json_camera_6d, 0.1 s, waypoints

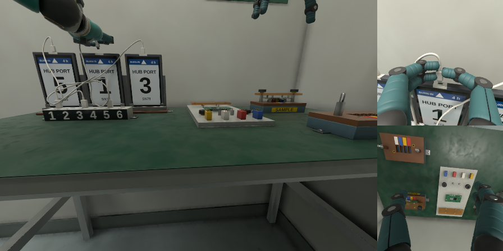R 231 -267 333, 0 97 26, -97 6 -23, 126, tips 0 -75 146, 12 74 147, -12 74 147. L -335 -310 521, -25 -24 94, 97 -3 25, 4, tips 0 11 127, 12 -9 130, -12 -12 130. Base. Camera 102, 0 -97 -26
{"right": {"position": [0.231, -0.267, 0.333], "rotation": [0.236, 0.254, -0.938, -0.972, 0.062, -0.227], "gripper": 0.126, "thumb": [0.000, -0.075, 0.146], "index": [0.012, 0.074, 0.147], "middle": [-0.012, 0.074, 0.147]}, "left": {"position": [-0.335, -0.310, 0.521], "rotation": [0.028, -0.970, -0.240, 0.968, -0.033, 0.248], "gripper": 0.004, "thumb": [0.000, 0.011, 0.127], "index": [0.012, -0.009, 0.130], "middle": [-0.012, -0.012, 0.130]}, "base": [0.000, 0.000, 0.000]}

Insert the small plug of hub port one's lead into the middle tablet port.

{"right": {"position": [0.231, -0.267, 0.333], "rotation": [0.235, 0.254, -0.938, -0.972, 0.062, -0.227], "gripper": 0.126, "thumb": [0.000, -0.075, 0.146], "index": [0.012, 0.074, 0.147], "middle": [-0.012, 0.074, 0.147]}, "left": {"position": [-0.334, -0.303, 0.530], "rotation": [0.030, -0.982, -0.185, 0.975, -0.012, 0.221], "gripper": 0.000, "thumb": [0.000, -0.009, 0.113], "index": [0.012, 0.010, 0.118], "middle": [-0.012, 0.008, 0.118]}, "base": [0.000, 0.000, 0.000]}
